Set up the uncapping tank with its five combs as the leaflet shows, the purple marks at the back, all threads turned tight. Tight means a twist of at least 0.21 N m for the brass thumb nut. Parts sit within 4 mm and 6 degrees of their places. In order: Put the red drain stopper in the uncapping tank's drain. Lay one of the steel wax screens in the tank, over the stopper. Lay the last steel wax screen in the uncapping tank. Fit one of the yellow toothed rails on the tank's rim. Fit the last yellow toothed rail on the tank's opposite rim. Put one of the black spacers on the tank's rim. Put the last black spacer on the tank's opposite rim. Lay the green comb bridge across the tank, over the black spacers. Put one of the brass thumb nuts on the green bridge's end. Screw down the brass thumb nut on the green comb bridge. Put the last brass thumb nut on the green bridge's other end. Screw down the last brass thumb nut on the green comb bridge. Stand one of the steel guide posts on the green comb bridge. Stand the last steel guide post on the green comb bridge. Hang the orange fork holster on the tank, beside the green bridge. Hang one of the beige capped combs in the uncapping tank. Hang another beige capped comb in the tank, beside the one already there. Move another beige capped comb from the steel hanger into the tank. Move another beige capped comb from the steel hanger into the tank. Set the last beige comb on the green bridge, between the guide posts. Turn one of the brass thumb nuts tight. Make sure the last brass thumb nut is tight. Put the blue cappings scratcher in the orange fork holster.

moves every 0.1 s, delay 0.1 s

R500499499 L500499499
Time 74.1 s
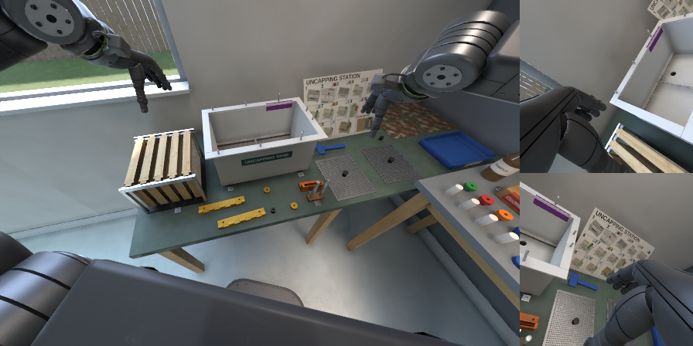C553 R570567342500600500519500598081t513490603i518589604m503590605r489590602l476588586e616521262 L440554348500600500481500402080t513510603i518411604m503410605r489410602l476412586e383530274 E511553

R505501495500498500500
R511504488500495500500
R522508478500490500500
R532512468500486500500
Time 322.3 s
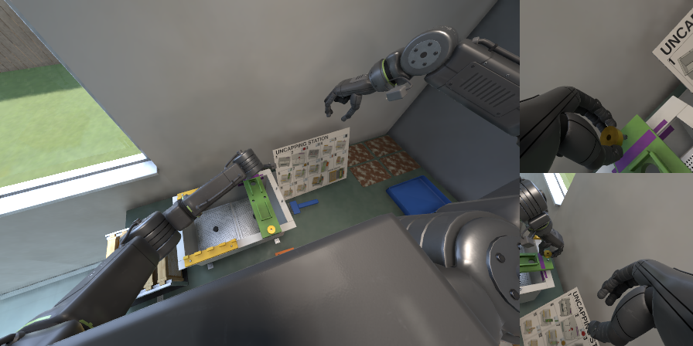C558 R555580350500600500418500558028t512519604i520559605m505559605r492534556l482533550e622550282 L491645349499600500529501404019t512477605i520446605m506444605r491464547l482465542e439599277 E481557

L499511502500496499500e503491508
Lt502485496
hold
L499499498
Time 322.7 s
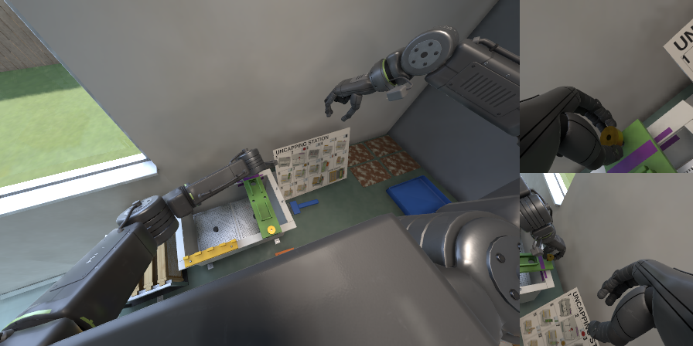C558 R555580350500600500418500558028t512519604i520559605m505559605r492534556l482533550e622550281 L490649350500600500534500406019t512477605i520446605m506444605r491464547l482465542e440597278 E481557

hold
hold
hold
hold
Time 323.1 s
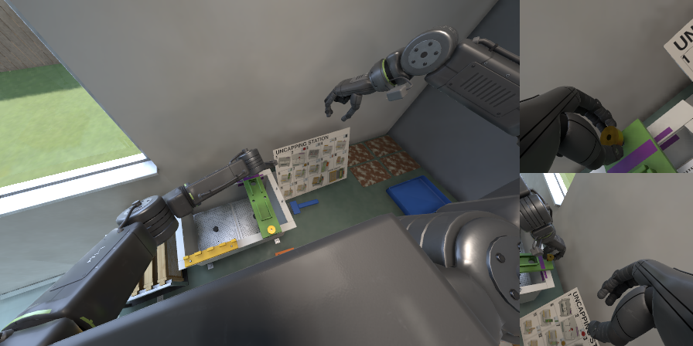C558 R555580350500600500418500558028t512519604i520559605m505559605r492534556l482533550e622550281 L490649350500600500534500406019t512477605i520446605m506444605r491464547l482465542e440597278 E481557

L499498498
hold
Lt503485496
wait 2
L500499498499500501500
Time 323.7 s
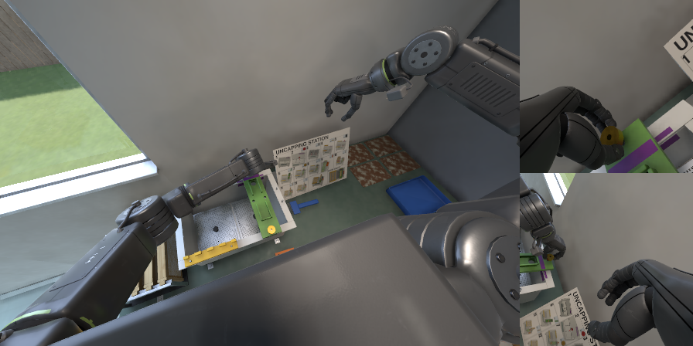C558 R555580350500600500418500558028t512519604i520559605m505559605r492534556l482533550e622550281 L490649350500600500534500406019t514477605i520446605m506444605r491464547l482465542e440597278 E481557

L501499498497500502500e505494505
L501500498497500502500e505492507
L500501499e503492507
L499502499e501494505
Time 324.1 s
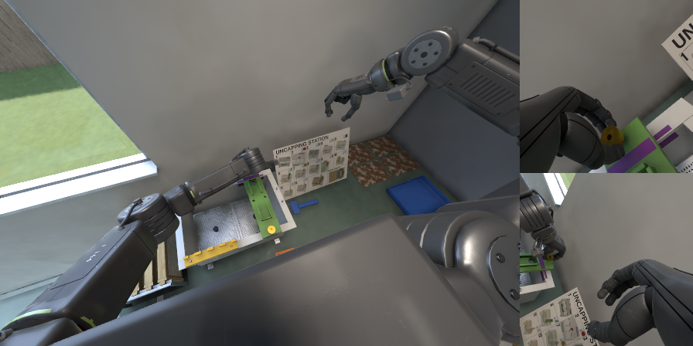C558 R555580350500600500418500558028t512519604i520559605m505559605r492534556l482533550e622550281 L490649350498600497534498406019t514477605i520446605m506445605r491464547l482465542e441595280 E481557

L499504499e501494504
L499504499e501494504
L499504499e502494505
L500503498
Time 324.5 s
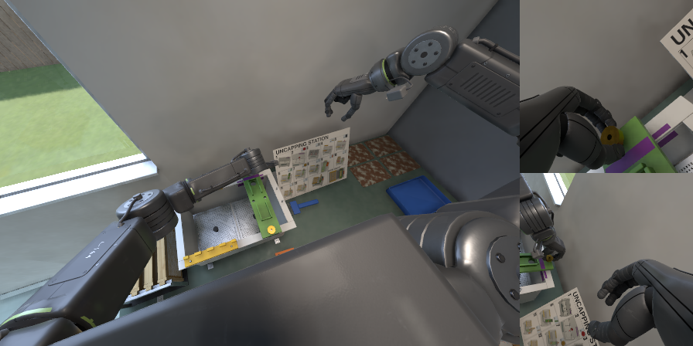C558 R555580350500600500418500558028t512519604i520559605m505559605r492534556l482533550e622550281 L490651350498600497534498406019t514477605i520446605m506445605r491464547l482465542e440593281 E481557

L500503499
L500503499
L499499499t500485495i499506498m499507497
hold
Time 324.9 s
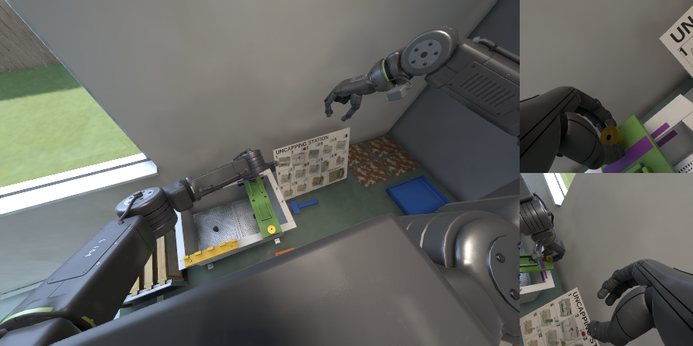C558 R555580350500600500418500558028t512519604i520559605m505559605r492534556l482533550e622550282 L491651350498600497534498406019t514477605i520446605m506445605r491464547l482465542e441593282 E481557

L500499499
hold
hold
hold
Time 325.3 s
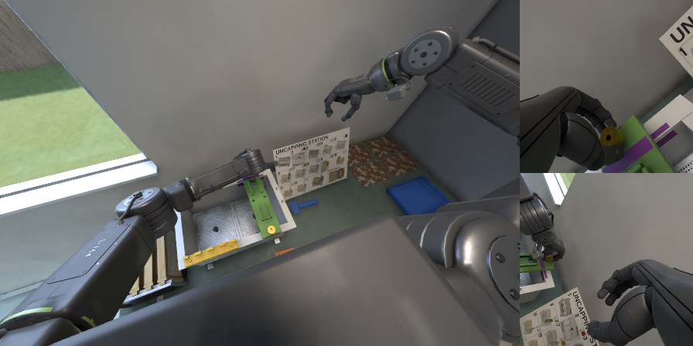C558 R555580350500600500418500558028t512519604i520559605m505559605r492534556l482533550e622550282 L490651350498600497534498406019t513478604i520446605m505445604r491464547l482465542e440593282 E481557

L500499498500520500500
L500499498499539499500
L499499498499553498500e464487500
L499499498499556498500
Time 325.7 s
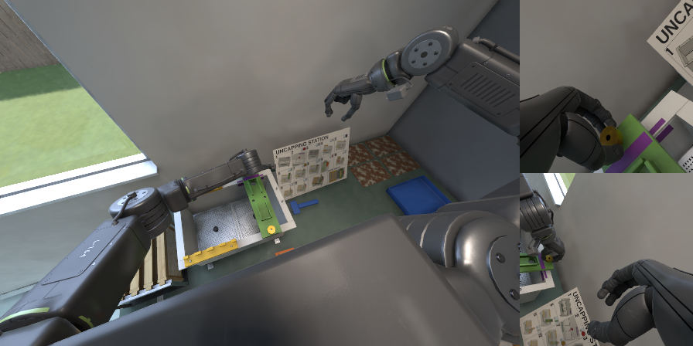C558 R555580350500600500418500558028t512519604i520559605m505559605r492534556l482533550e621550281 L491651350497600497506497400019t513477604i520446605m505445605r491464547l482465542e432591281 E481557

L499500498499556498500
L499500498498556498500
L499499498498555498500
L499499499499552497500
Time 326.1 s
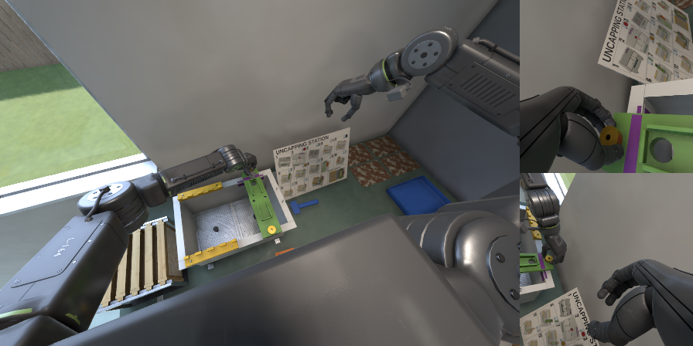C558 R556580350500600500418500558028t512519604i520559605m505559605r492534556l482533550e622550281 L491652349496600496440495420019t513477604i520446605m505444604r491464547l482465542e427584283 E481557

L499498499500537497500
Lt500489497i499505499m500506498
L500499499t499495499i500502500m500502500
Lt499500500i500499500m500499500
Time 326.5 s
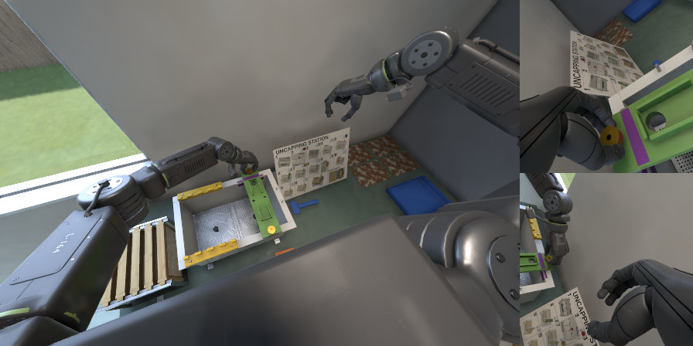C558 R555580350500600500418500558028t512519604i520559605m505559605r492534556l482533550e622550281 L490651350498600497413497450019t514478604i520446605m505445604r491464547l482465542e429584284 E481557

Lt499501500m500498500
Lt499501500i500498500m500497500
Lt499501500i500497500m500497500
Lt499504499i500494500m500495500r500500501l500500501
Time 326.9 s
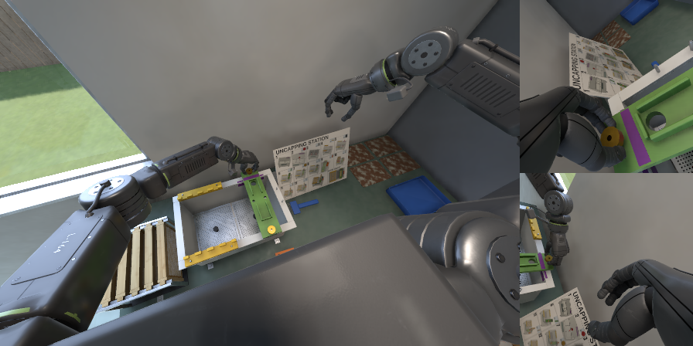C558 R555580350500600500418500558028t512519604i520559605m505559605r492534556l482533550e622550281 L491651350498600497413497450024t514480605i520444605m505442604r491464547l482465542e429584284 E481557

Lt499507499i500492500m500494500r500501504l500501503
Lt499506500m500495501r500501503l501503503
Lt499503500r500501505l500501503
L499498498t500502500i500498500m500497500r500500503l500500502
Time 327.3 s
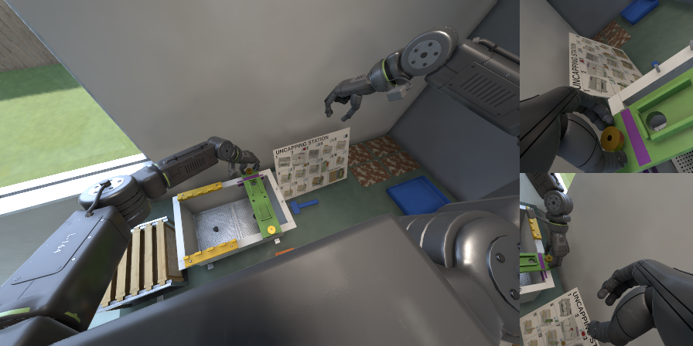C558 R555580350500600500418500558028t512519604i520559605m505559605r492534556l482533550e622550281 L491651350498600497413497450038t513487604i520436605m505436605r491465550l482467545e429584284 E481557

L499493498t500502500i500497500m500497500r500499503l501500502
L499487498500498500500t500501500r500500502l501500501
L499488499501484501500t500506500i500493500m500493500l501500501
L499493499501466502500t500511500i500488500m500488500l500500501
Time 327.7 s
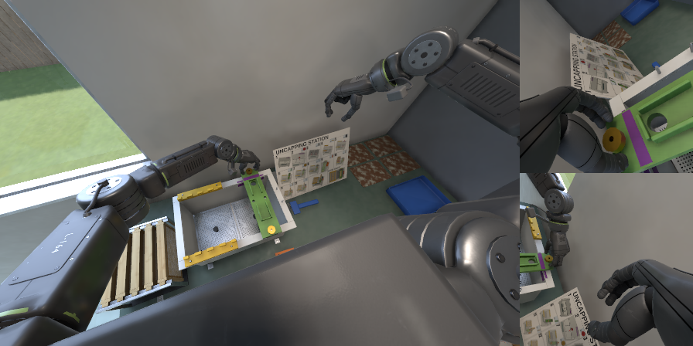C558 R555580350500600500418500558028t512519604i520559605m505559605r492534556l482533550e622550281 L490649350498600497414496449042t513488604i520433605m505433605r491465554l482467547e427582284 E481557

L500497498501452501500t500513500i500487500m500487500r500501501l500500501e494495501
L501498498502446501500i500492500m500492500l500500501
L501498499502444501500l500500501
L501498500503443501500r500500501l500500501
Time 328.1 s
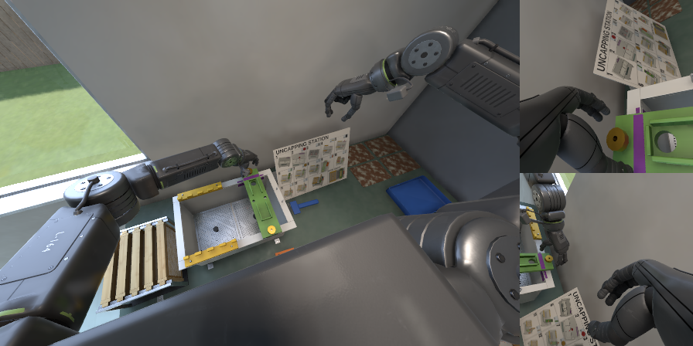C558 R555580350500600500418500558028t512519604i520559605m505559605r492534556l482533550e622550281 L491648349497600496455495411068t513501604i520420605m505420605r491466555l482467549e426583284 E481557

L500499501503443501500e532517501
L500499500502444501500l501500501
L497500505503459500500
L493502510503477499500
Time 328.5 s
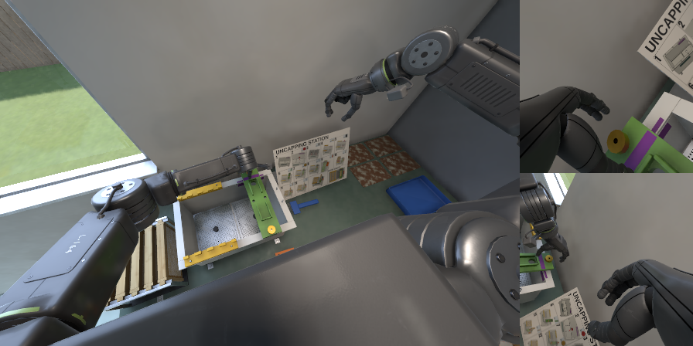C558 R555580350500600500418500558028t512519604i520559605m505559605r492534556l482533550e622550281 L491648350499600497522497403070t513502604i520420605m505420605r491466556l482467550e437588284 E481557

L492506510503492499500
L495510505
L498509501
L499507499
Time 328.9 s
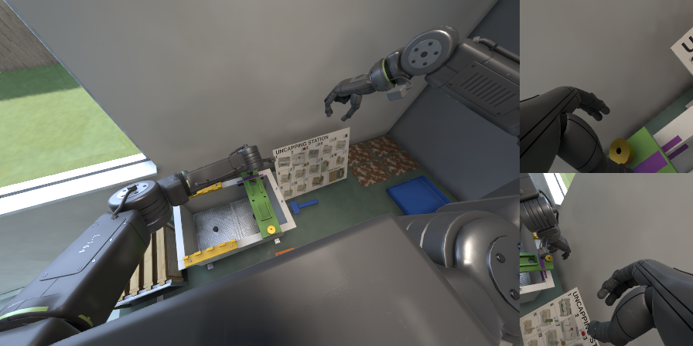C558 R555580350500600500418500558028t512519604i520559605m505559605r492534556l482533550e622550281 L489650354500600500534500406070t513502604i520420605m505420605r491466556l482467550e439589283 E481557

L495503503
L489501507
L486500510
L487499511
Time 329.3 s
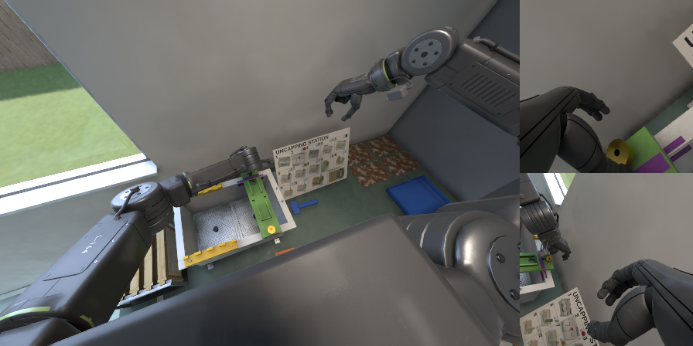C558 R555580350500600500418500558028t512519604i520559605m505559605r492534556l482533550e621550282 L487652356500600500534500406071t513504604i520420605m505420605r491466556l482467550e439590284 E481557

L490499512t499496501
L494499514t499493501
L500499514t503491502
L506499512t506491502
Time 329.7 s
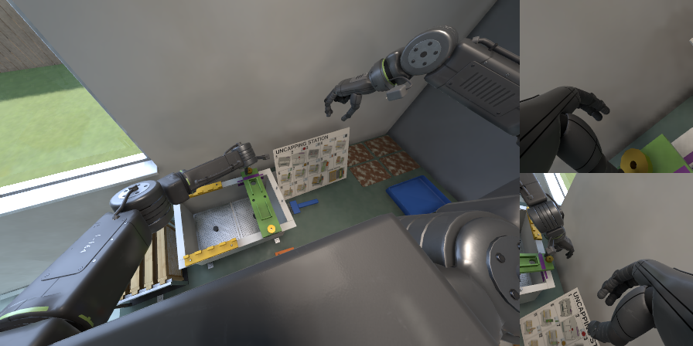C557 R555580350500600500418500558028t512519604i520559605m505559605r492534556l482533550e622550283 L484652360500600500534500406074t507506603i520420605m505420605r491466556l482467550e441589285 E481557

L511499507t509492502
L514499501t511495502
L514499495t511500501
L512499490t510504500e505499501
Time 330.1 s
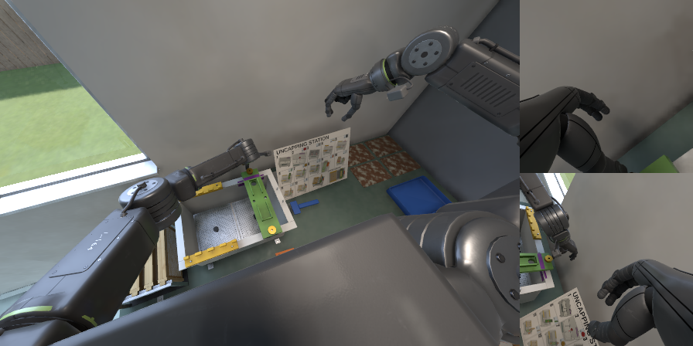C558 R556580350500600500418500558028t512519604i520559605m505559605r492534556l482533550e622550281 L487652362500600500534500406061t511493605i520420605m505420605r491466556l482467550e445588285 E481557

L508499486t507508499
L503499484t503510499
L498499484t499511499
L494499487t495511499
